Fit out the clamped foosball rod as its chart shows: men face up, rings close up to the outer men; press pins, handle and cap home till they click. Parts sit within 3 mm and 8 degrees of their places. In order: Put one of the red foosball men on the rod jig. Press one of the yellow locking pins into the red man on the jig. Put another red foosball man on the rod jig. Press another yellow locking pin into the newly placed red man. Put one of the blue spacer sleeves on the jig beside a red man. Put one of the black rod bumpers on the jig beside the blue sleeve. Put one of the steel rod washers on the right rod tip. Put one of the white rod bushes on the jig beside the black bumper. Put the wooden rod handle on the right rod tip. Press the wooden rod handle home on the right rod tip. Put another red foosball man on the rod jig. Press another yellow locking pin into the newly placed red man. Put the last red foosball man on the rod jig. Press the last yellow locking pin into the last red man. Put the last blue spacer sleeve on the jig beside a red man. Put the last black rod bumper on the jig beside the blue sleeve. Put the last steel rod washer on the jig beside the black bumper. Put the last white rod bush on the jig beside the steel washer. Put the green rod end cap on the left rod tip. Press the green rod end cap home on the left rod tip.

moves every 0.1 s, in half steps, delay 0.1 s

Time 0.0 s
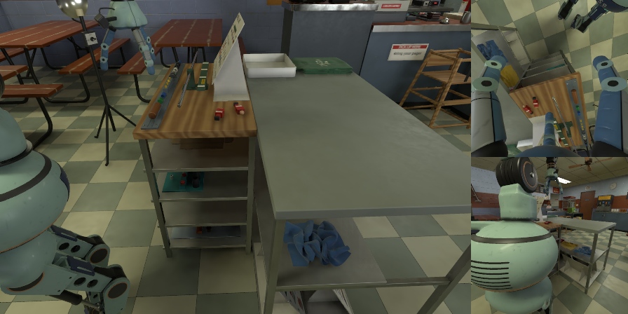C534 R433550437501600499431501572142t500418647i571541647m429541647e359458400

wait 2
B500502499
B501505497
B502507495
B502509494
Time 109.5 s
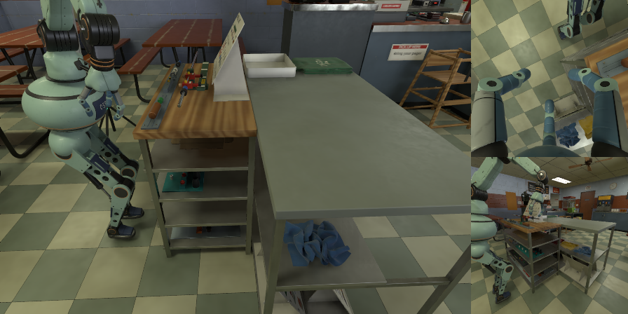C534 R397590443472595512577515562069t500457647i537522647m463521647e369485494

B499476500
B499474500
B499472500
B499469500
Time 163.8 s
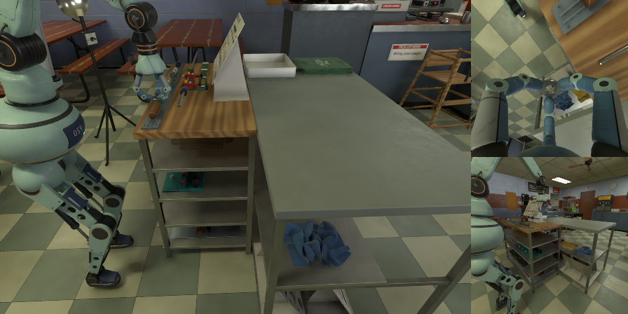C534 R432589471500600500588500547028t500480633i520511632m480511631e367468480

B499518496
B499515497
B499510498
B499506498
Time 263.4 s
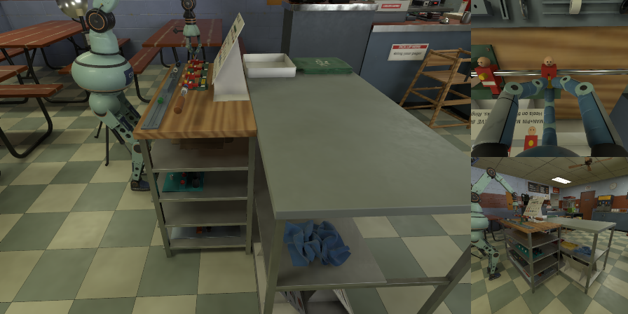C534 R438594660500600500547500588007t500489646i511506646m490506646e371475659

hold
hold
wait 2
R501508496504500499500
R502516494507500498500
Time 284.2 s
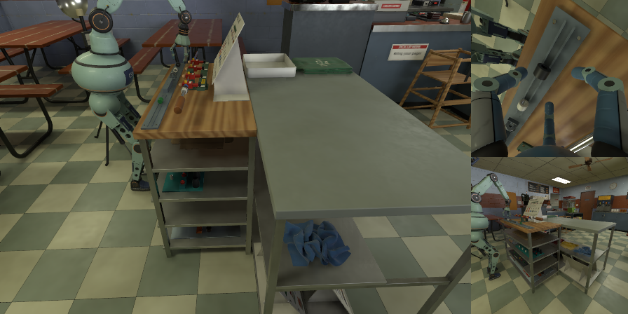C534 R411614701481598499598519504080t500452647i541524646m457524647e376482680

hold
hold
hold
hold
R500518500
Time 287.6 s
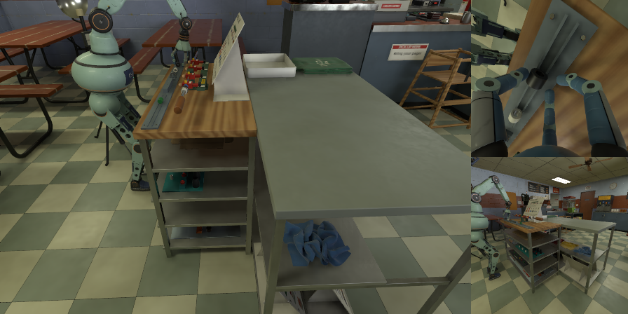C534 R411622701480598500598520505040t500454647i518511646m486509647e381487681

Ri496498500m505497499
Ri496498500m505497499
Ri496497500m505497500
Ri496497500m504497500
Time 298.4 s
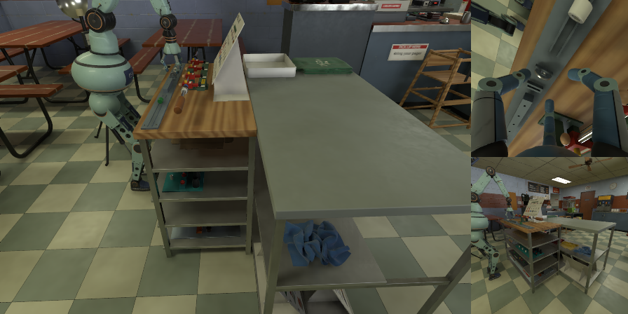C534 R411617645500600500600500505068t500458647i536521647m464521647e373476652

R501532498
R500518500
hold
hold
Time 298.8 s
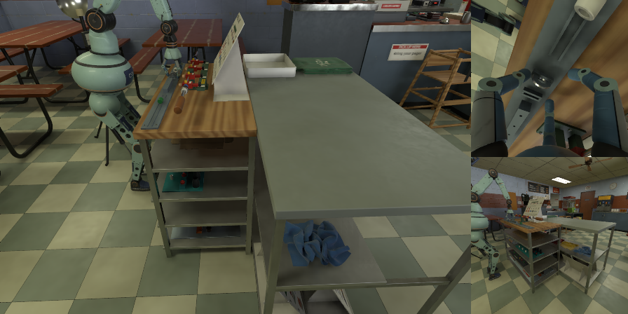C534 R411621645500600500600500505068t500458647i536521647m464521647e376479651

Rt500505500i495497500m505497500
hold
Rt500505500
Rt500502500i495497500m505497500
Rt500500499i495497500m505497500
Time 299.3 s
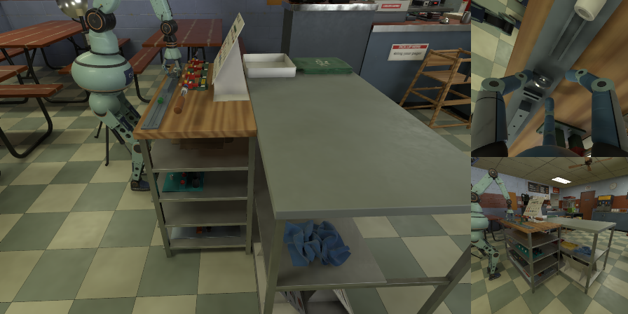C534 R411621645500600500600500505059t500462647i532518647m468519647e376479651

R500500500t500500499i495497500m505497500
Ri495497500m505497500
Rt500500501i495497500m505497500
Rt500499501i495497500m505497500
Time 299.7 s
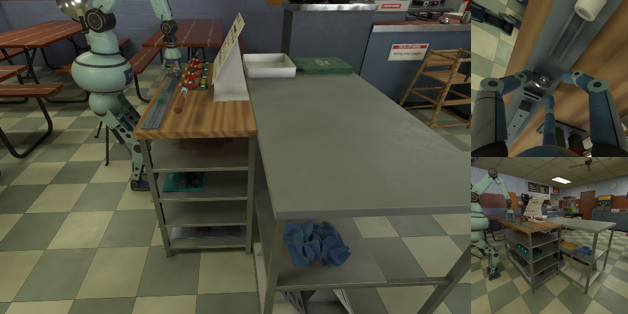C534 R411621645500600500600500505050t500462646i526515647m474515647e376479651

Ri495497500m505497500
Ri495497500m505497500
Ri495497500m505497500
Ri495497500m505497500
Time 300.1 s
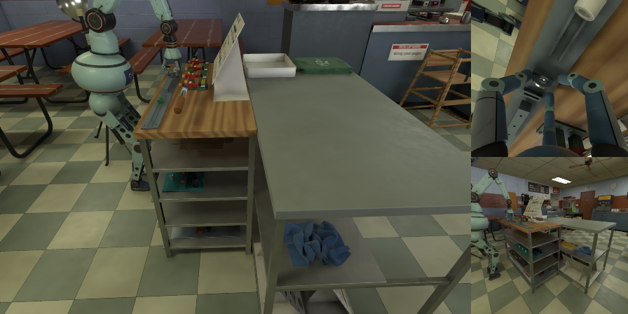C534 R411621645500600500600500505041t500461647i520511647m480512647e376479651

Ri495497500m505497500
Ri495497500m505497500
Ri495497500m505497500
Ri494497499m505497499
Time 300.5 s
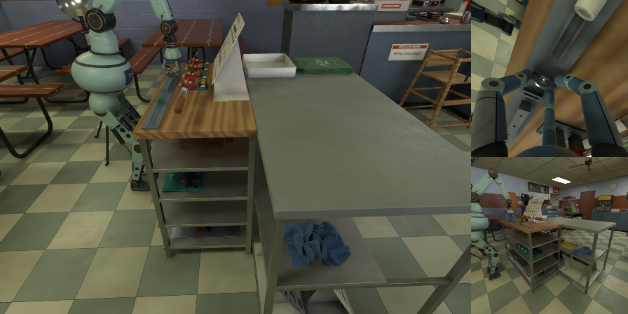C534 R411621645500600500600500505034t500461647i515509647m485509647e376479651

Ri494497499m506497499
Ri495497500m505497500
Ri496498500m504497500
Ri496498500m504497500
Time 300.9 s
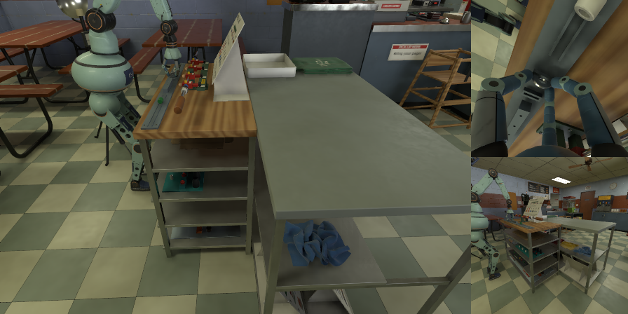C534 R411621645500600500600500505024t500461647i509505647m491505647e376479651

Ri499500499m505497499
Rt500505499i495497497m505497497
Rt500508498i492496495m508496495
hold
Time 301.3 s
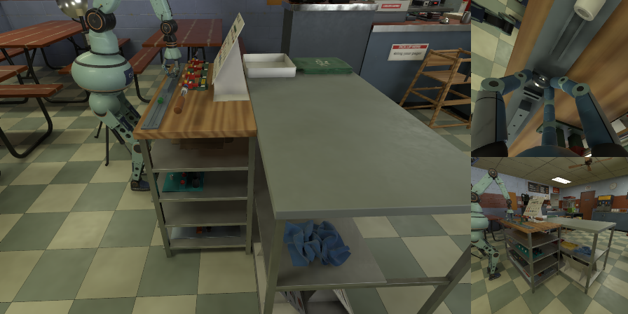C534 R411621645500600500600500505022t500462647i509505647m492504647e376479651

hold
Rt500505499
hold
hold
R500484500
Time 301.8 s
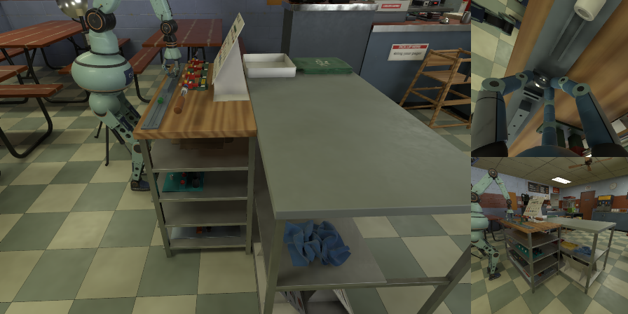C534 R411621645500600500600500505022t500463646i509505647m492504647e376479651

R500468500
R500464500t500504499i494496497m506497497
R498472499
R500484500m505497497
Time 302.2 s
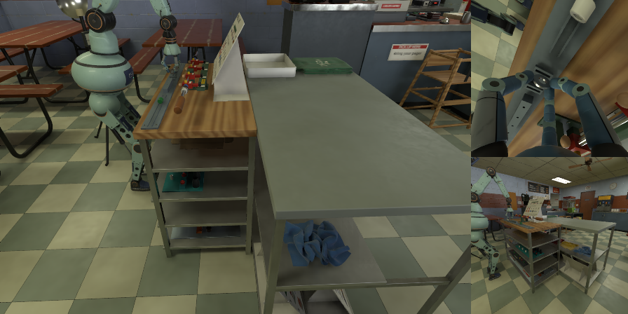C534 R411614645500600500600500505020t500463646i508505647m493504647e371475652

hold
hold
hold
hold
R503496527
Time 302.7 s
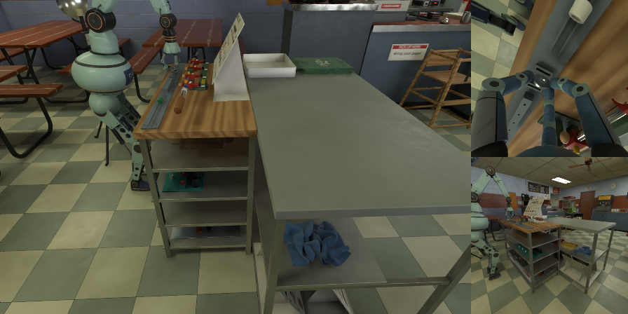C534 R411614645500600500600500505020t500463646i508504647m492504647e370474652

R508492556501500498500
R509490575499500496500
R510490584499500496500
R511488587501500496500
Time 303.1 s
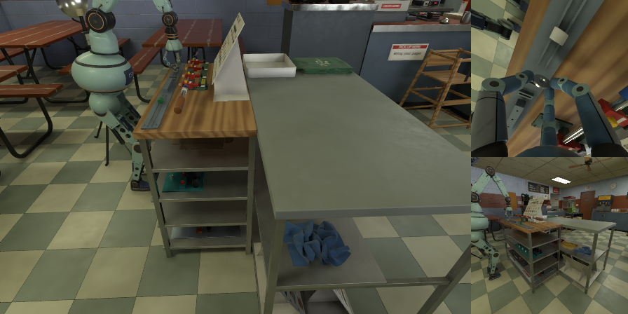C534 R413612660502600499600498505020t500463646i508504647m492504647e369473659

R511486587502500494500
R512488585
R513488588501500496500
R513488588501500496500
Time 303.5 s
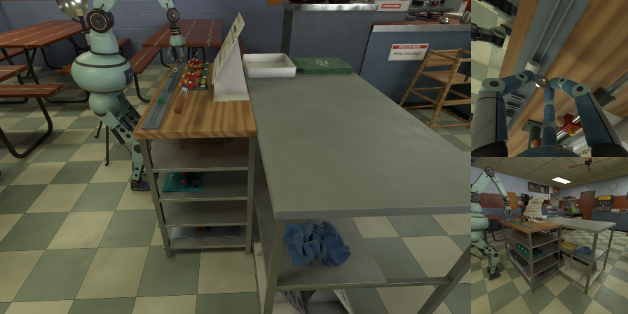C534 R416609679506600500600494505020t500463646i508504647m492504647e367473668

R510488584501500496500
R510488584502500494500
R511488587
R511488587501500496500
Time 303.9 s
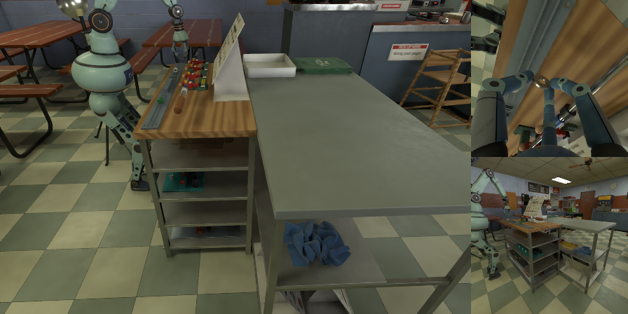C534 R419606699509600500599491505020t500463646i508504647m492504647e366473676

R513488588501500496500
R511488587501502496500
R514490586502502494500
R525492579502500494500
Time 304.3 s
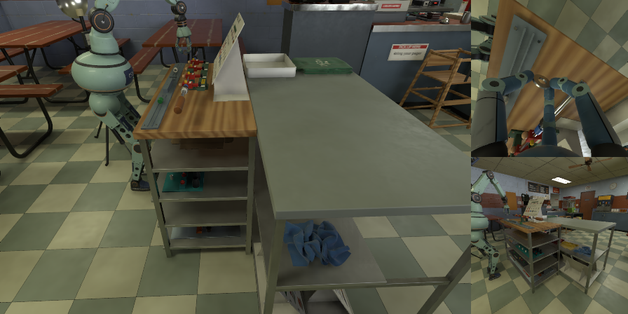C534 R421604716512599500599488504020t500463646i508504647m492504647e366475682

R539496569502500494500
R553506542502500494500
R562512518
R558512504501500496500i495497497m505497497
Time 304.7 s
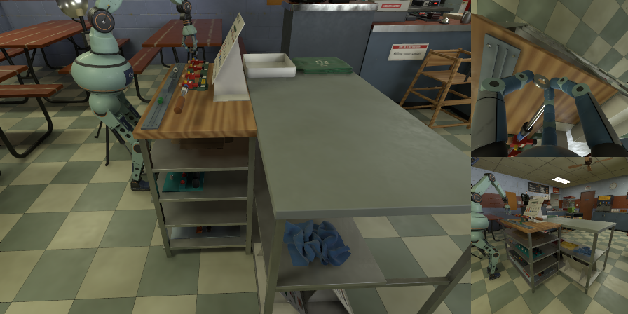C534 R433604728516599500599484504020t500463646i508504647m492504647e372482690

R544510497
R522504497
R507502498
hold
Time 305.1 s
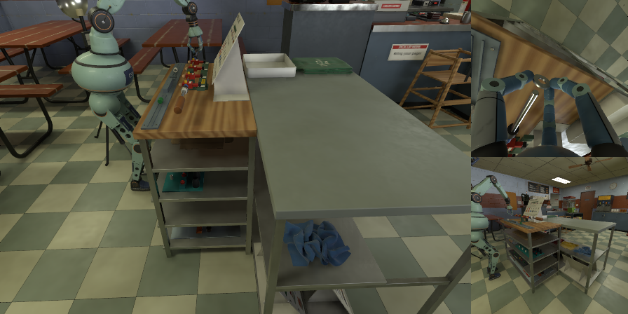C534 R439606728517599501599483504020t500463646i508504647m492504647e375485690

hold
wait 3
R499498485501498498500
R499498472
R500500470500498500500
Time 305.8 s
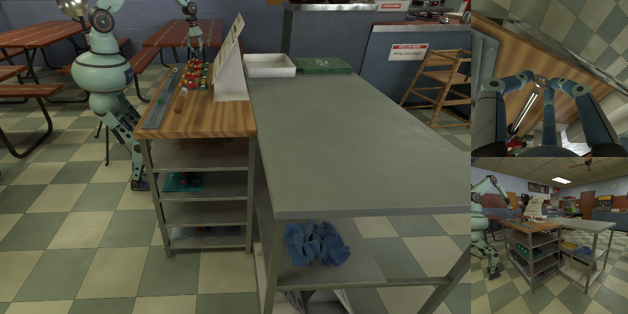C534 R439606726518598501598482504020t500463646i508504647m492504647e375484688

R501502479
R501500485
R500500487i496496498m504497498
R500500487
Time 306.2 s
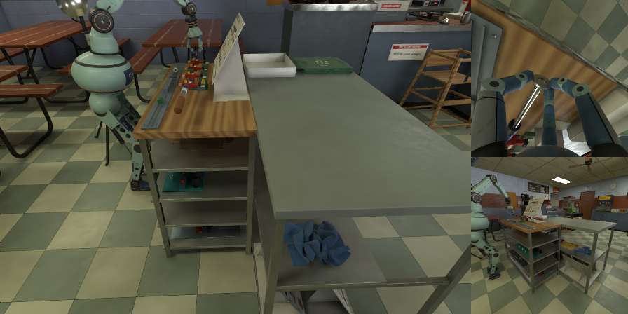C534 R439606721517598501598483505020t500463646i508504647m492504647e375483687

R501500490
hold
hold
R500500500
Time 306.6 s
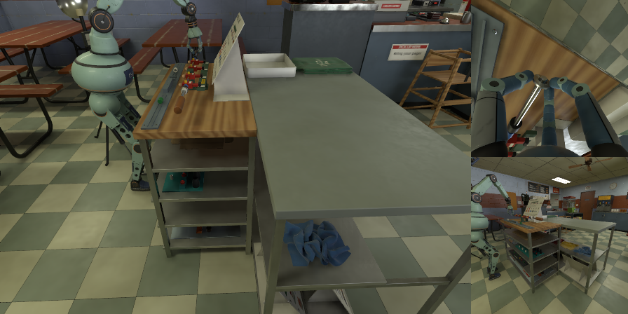C534 R439606719517598501598483505021t500463646i508504647m492504647e375483686

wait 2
R502500477
R502500452
R504500429502500501500
R504500418
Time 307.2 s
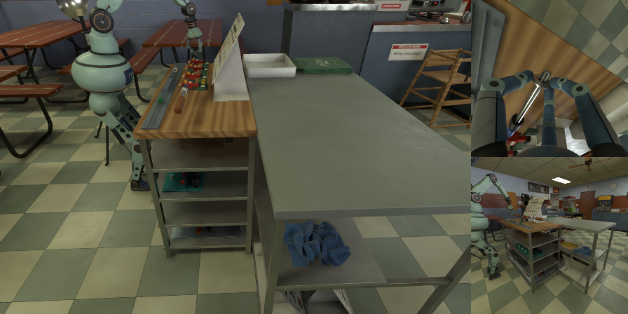C534 R439606714517598501598483505021t500463646i508504647m492503647e375482683

R504500417
R504502425500500500500
R503500439
R502500458
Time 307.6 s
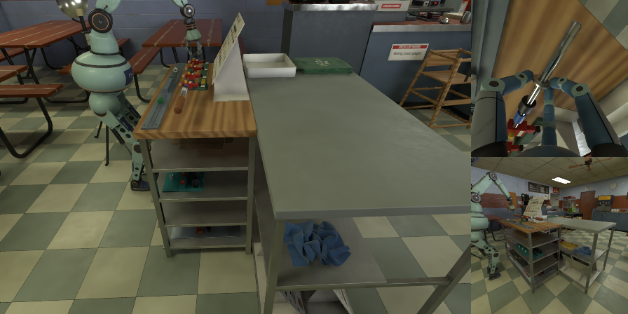C534 R440606695517598502598483505021t500463646i508504647m492503647e374479673

R501502479
R500500494
hold
hold
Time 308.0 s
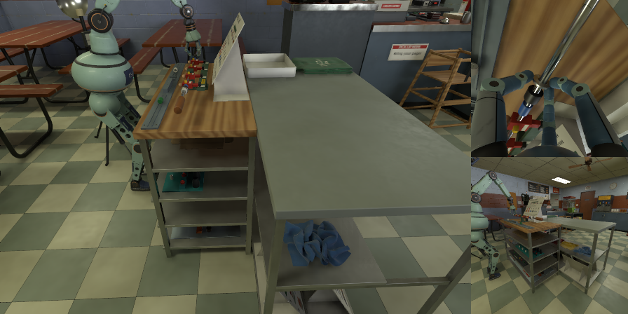C534 R440606691517599502598483505021t500463646i508504647m492503647e374478672

Rt500504499i496498498m503499498
Rt500501500i499499500m501500500
Rt500499500i501500500m499500500
Rt500497500i503501500m497501500
Rt500495500i505502500m496502500
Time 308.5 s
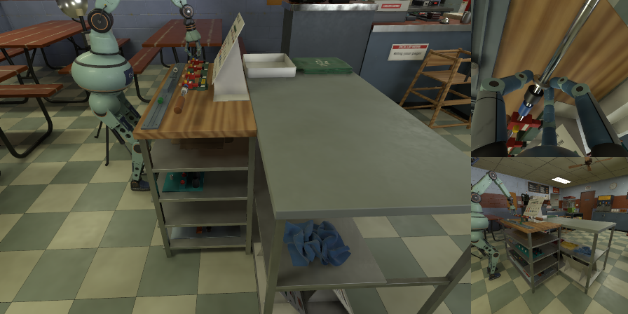C534 R440606691517599502598483505023t500462646i509504647m491504647e374478672

Rt500483500i525515499m475515499
Ri528517499m473517499
Rt500492500i523514499m477514499
Rt500502500
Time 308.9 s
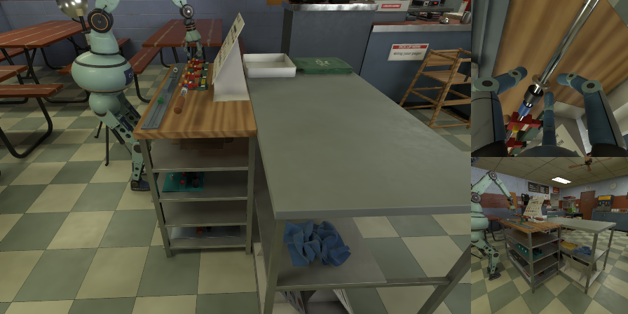C534 R440606691517599502598483505066t500446647i530517647m470517647e374478672

Rt500507500i504503500m496503500
Rt500509500i501501500
Rt500507500
hold
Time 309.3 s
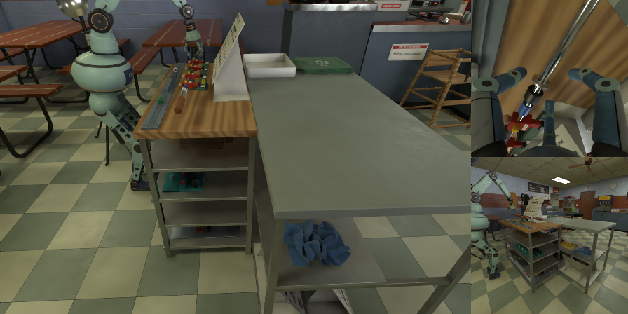C534 R440606691517598502598483505072t500454647i537521646m463521646e374478672

Rt500502500
hold
R500498500
R500494500
R500484500
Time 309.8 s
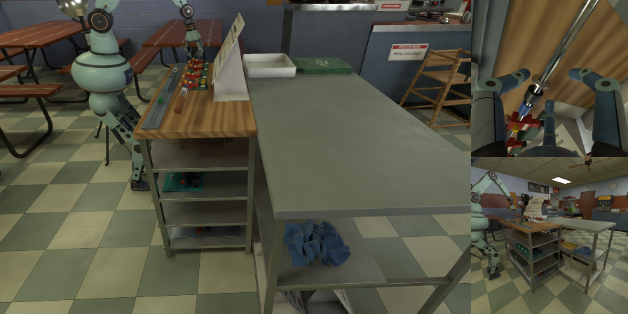C534 R440605691517599502598483505070t500457647i537521646m463521646e374478672

R500474500
R500458500
R495452496t500499500i501501500m499501500
R464474476500500511500
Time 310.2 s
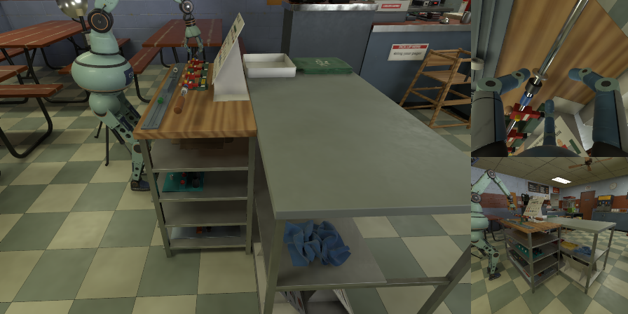C534 R440597691517598502598483505070t500457647i537521646m463522646e369474671

R433504457499500521500
R423528449498500525500m499500500
R423544449496500528500
R430558453498502529500
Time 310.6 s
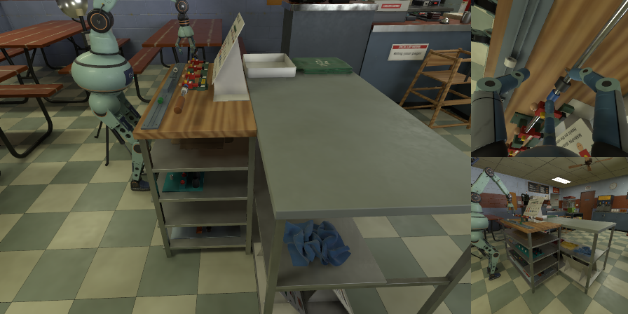C534 R423602680500600501600500505072t500456647i538522646m462522646e368473667

R440562459498502525500
R456552469497500520500
R470536478499500515500
R484518490
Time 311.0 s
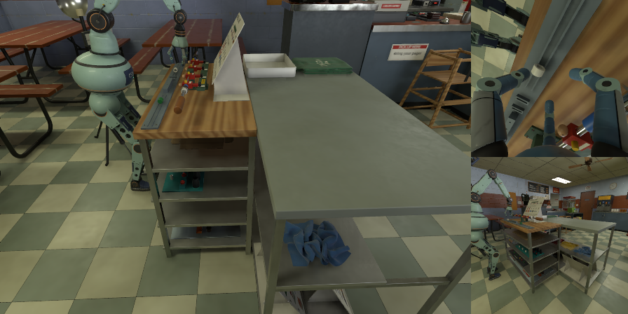C534 R413613673485599500599515504072t500456647i538522646m462522646e375478665

R495506496499500502500
hold
hold
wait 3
R500518500500498500500
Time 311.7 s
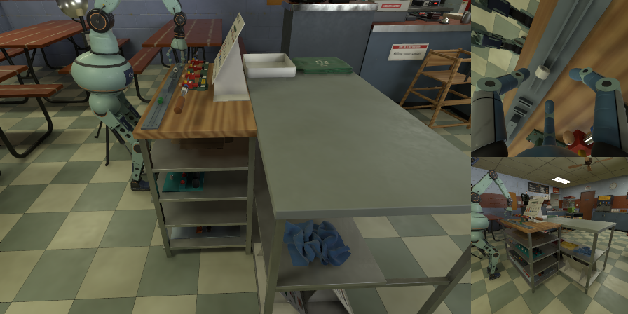C534 R412614673484599500599516504072t500456647i538522646m462522646e375478665

R500536500
R501540498
R501532498
R500518500
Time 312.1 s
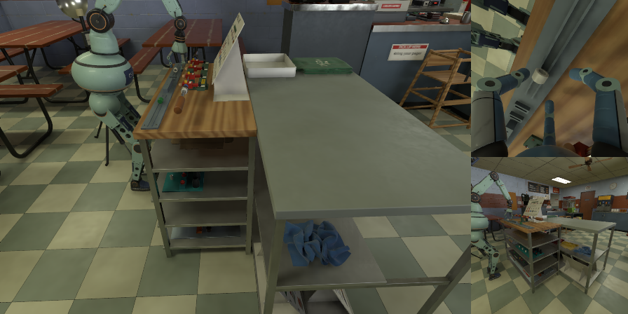C534 R412621672483599499598517505072t500456647i538522646m462522646e380483666

hold
hold
Rt500505500i496497500m504498500
hold
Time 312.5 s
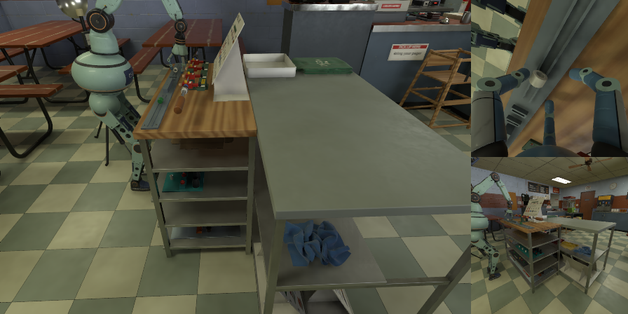C534 R412622673484599499599516505071t500457647i538522646m462522646e381483666

Rt500505500m504498500
Rt500501500i496498500m504498500
Ri496498500m504498500
R500502500t500499500i496498500m504498500
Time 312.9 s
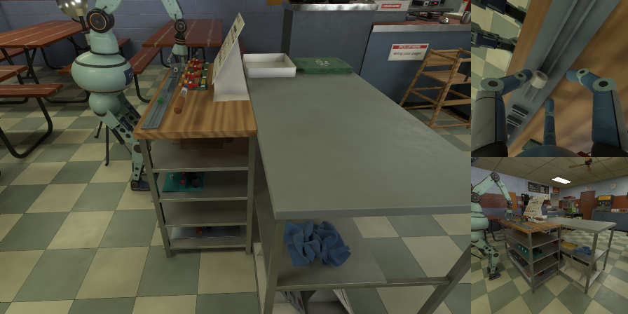C534 R412622673484599499599516505061t500460647i533519647m467519646e381483666

Ri496498500m504497500
Ri496498500m504497500
Ri496498500m504498500
Ri496498500m504498500
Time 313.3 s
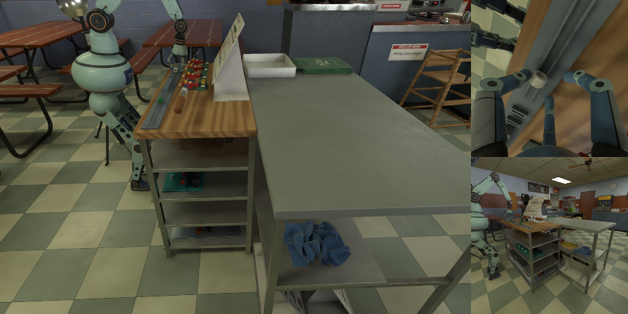C534 R412622673484599499599516505055t500459647i528516646m472516646e381483666

Ri496498500m504498500
Ri496498500m504498500
Ri496498500m504498500
Ri496498500m504498500
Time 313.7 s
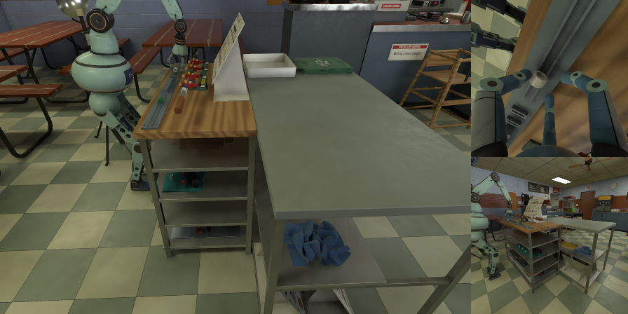C534 R412622673484599499599516505048t500459647i524514646m476514646e381483666

Ri496497500m504498500
Ri496497500m504498500
Ri496497500m504497500
Ri496498500m504497500
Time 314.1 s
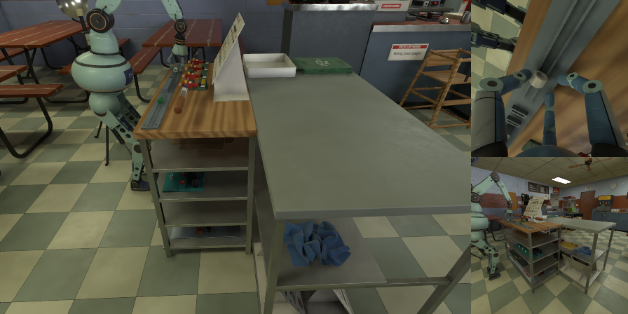C534 R412622673484599499599516505041t500459647i519511647m481512646e381483666

Ri496498500m504497500
Ri496498500m504498500
Ri496498500m504498500
Ri496498500m504498500
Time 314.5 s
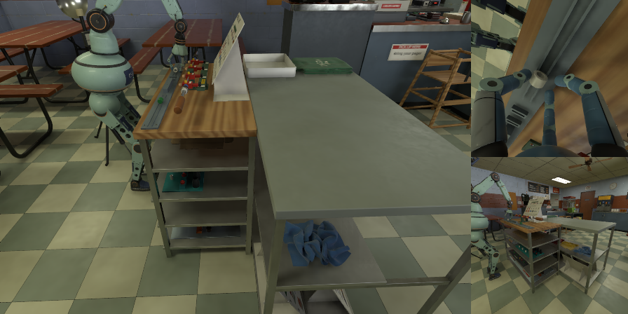C534 R412622673484599499599516505034t500459647i515509647m485509647e381483666

Ri496498500m504498500
Ri496497500m504497500
Ri496497500m504497500
Ri495497500m504497500
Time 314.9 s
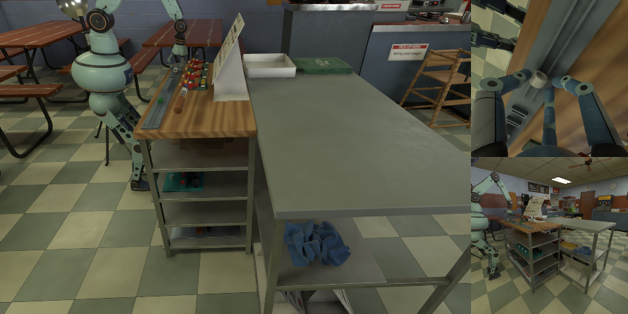C534 R412622673484599499599516505027t500459647i511506647m489506647e381483666

Ri495498500m505498500
Ri495497500m505498500
Rt500501500i497498500
Rt500504499i496497497m504498497
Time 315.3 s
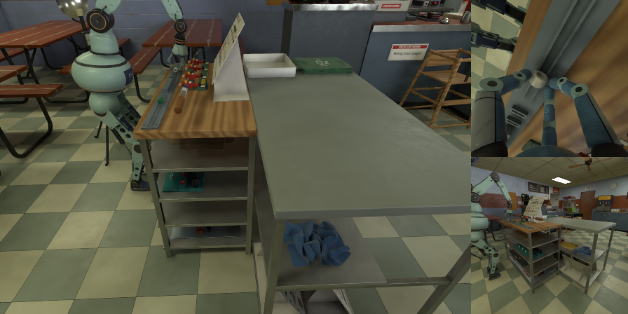C534 R412622673484599499599516505022t500459647i507503648m493504647e381483666

Rt500509498i491495493m509495493
Rt500512497i487493490m513493490
hold
Rt500510498i487495493m513495493
